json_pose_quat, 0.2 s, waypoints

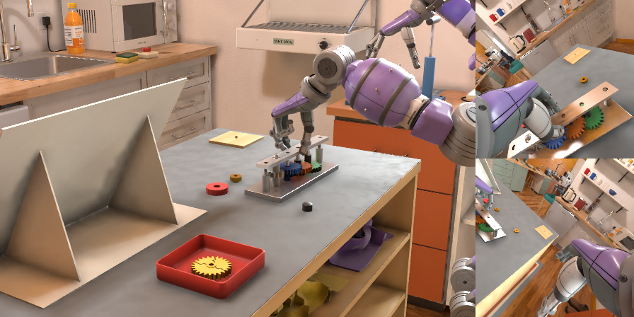R 353 38 215, 0 0 -100, 100 0 0, 96, tips 15 -12 123, 21 106 124, 4 106 125, -13 107 122. L 522 405 81, -2 -3 -100, -96 30 1, 24, tips 15 -25 124, 23 -64 126, 6 -64 125, -10 -42 56. Base. Camera 208 1703 489, 31 -90 -31, -95 -32 -1
{"right": {"position": [0.353, 0.038, 0.215], "rotation": [0.000, 0.707, 0.707, 0.000], "gripper": 0.096, "thumb": [0.015, -0.012, 0.123], "index": [0.021, 0.106, 0.124], "middle": [0.004, 0.106, 0.125], "ring": [-0.013, 0.107, 0.122]}, "left": {"position": [0.522, 0.405, 0.081], "rotation": [0.014, 0.593, -0.805, 0.006], "gripper": 0.024, "thumb": [0.015, -0.025, 0.124], "index": [0.023, -0.064, 0.126], "middle": [0.006, -0.064, 0.125], "ring": [-0.010, -0.042, 0.056]}, "base": [0.000, 0.000, 0.000]}

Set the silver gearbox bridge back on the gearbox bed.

{"left": {"position": [0.522, 0.405, 0.077], "gripper": 0.010, "thumb": [0.017, -0.051, 0.116], "index": [0.021, -0.051, 0.122], "middle": [0.006, -0.052, 0.120]}}
